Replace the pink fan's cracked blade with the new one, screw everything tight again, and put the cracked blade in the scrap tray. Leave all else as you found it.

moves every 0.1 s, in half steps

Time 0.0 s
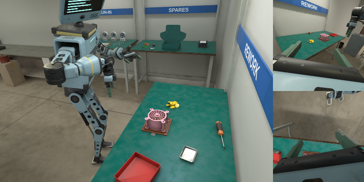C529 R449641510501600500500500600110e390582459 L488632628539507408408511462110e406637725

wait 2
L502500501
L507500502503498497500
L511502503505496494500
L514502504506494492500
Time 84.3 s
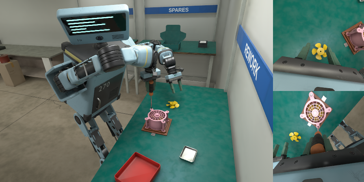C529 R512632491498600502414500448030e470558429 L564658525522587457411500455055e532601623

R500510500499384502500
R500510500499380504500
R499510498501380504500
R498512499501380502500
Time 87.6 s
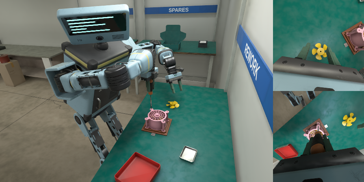C529 R512631490503600498574499567030e474576424 L564658525522587457411500455055e532601623

R498500499500616500500e499478509
R498500501502618499500
R500500500501618498500
R500500500499618498500
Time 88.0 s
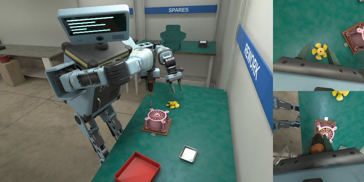C529 R512631490500600497599500487030e474572425 L564658525522587457411500455055e532601623

R500500500499618498500
R500500500501618498500e494472506
R500498500501618498500
R500498500499618498500
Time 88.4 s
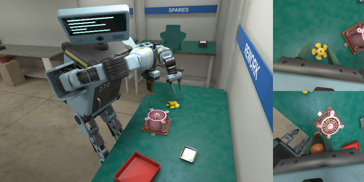C529 R512631490498600498554500416030e473567427 L564658525522587457411500455055e532601623

R500500500499616498500
R500500500499616498500
R501500502501618498500
R501500502501618498500
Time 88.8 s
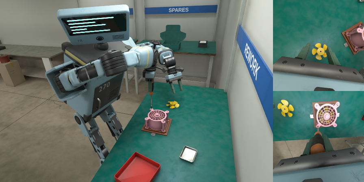C529 R512631491497600500471499404030e471562428 L564658525522587457411500455055e532601623

R500500500501618498500e486464510
R502498499501618498500
R502500499499610498500
R500510500500570500500
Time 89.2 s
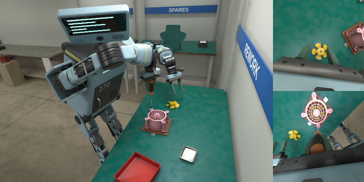C529 R512631491498600502409500459030e468555430 L564658525522587457411500455055e532601623

R500516500500518500500
R499514498500454500500
R499512498499406502500
R500512500499386502500
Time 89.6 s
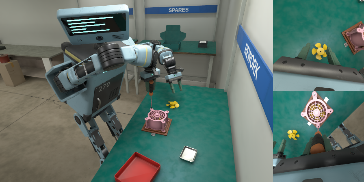C529 R512632491498600502420499440030e470557430 L564658525522587457411500455055e532601623

R500512500499380502500
R498512499501380502500
R498512499501380502500
R499512498499380504500e510530493
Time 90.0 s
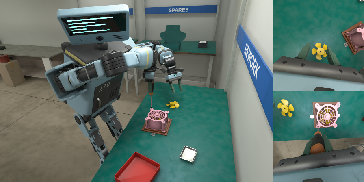C529 R512632491498600499494499400030e472564427 L564658525522587457411500455055e532601623

R499512498499378504500e509530495
R499512498499380504500e508530493
R498512499499380504500e509530495
R499512498499378504500e506528492
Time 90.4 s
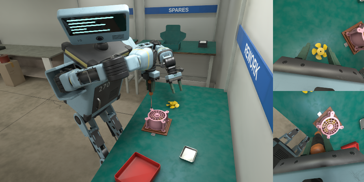C529 R512632490499600497572498431030e473569427 L564658525522587457411500455055e532601623

R499512498499378504500
R499514498499380504500
R498514499499380504500
R500514500499380504500
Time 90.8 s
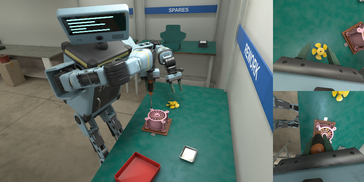C529 R512632490502600497599498511030e474573425 L564658525522587457411500455055e532601623

R500514500499380504500
R500514500499380504500
R500514500499380504500
R500514500499378504500
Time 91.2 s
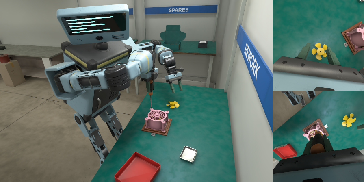C529 R512632490504600499556499583030e474578423 L564658525522587457411500455055e532601623

R498514501499378504500e503522495
R498514501499380504500e500516494
R498514501499388504500e503522497
R500514500499428504500e504522499
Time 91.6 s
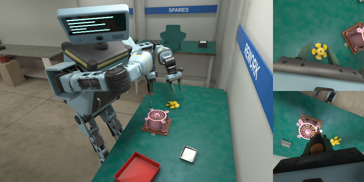C529 R512632490504600501474500597030e475580422 L564658525522587457411500455055e532601623

R500514500501472502500e502514499
hold
hold
R500490500501498502500
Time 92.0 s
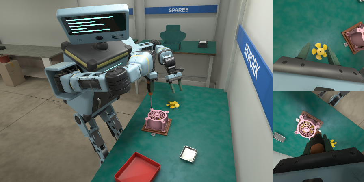C529 R512632491503600501463500593030e475581422 L564658525522587457411500455055e532601623

R496470495502504501500
R487460471511532496500
R476468441523564493500
R469474426530580495500
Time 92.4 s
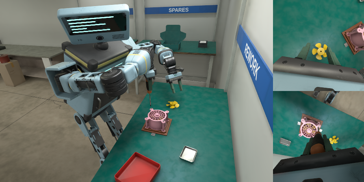C529 R510625484507599509486493599030e469580413 L564658526522587457411500455055e532601623

R466478424533582498500
R468482428534580502500e411514408
R470484428535580506500
R467488426537580512500
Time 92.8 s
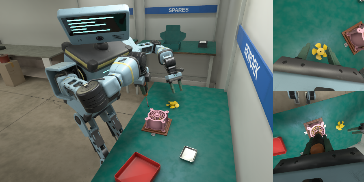C529 R503621468516595526544469584030e450583393 L564658525522587457411500455055e532601623

R466492424540578513500
R465498425541576517500
R465500427542574521500e380530451 L494500495500500500497
R466504429545570524500e380528463 L473490466
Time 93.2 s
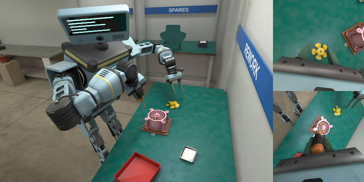C529 R495620452525587542584459535030e425590380 L563658525522587457411500455052e532601623

R467506426546568526500 L449480436500500500496
R467510426547566530500 L438474419
R466512429549566531500 L435474417502498499497e553566415
R467512433550564535500 L436480419
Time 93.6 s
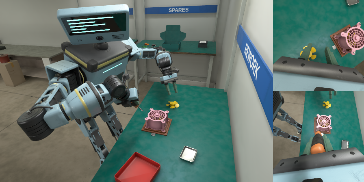C529 R488622437533575557594477477030e401596377 L551653510522587457411500454045e541614610

R469510438548556533500 L435486417500500500500
R482506462529534520500 L433494418
R493504485511512507500 L433502418
L435512417
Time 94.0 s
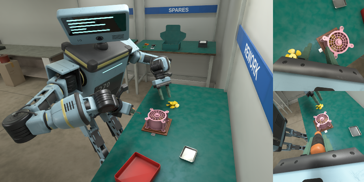C529 R483623429538567564586500449030e388598378 L537651492522588457411500454045e549627585

L435518417
L433518418
L437518423
L460512452e493512435
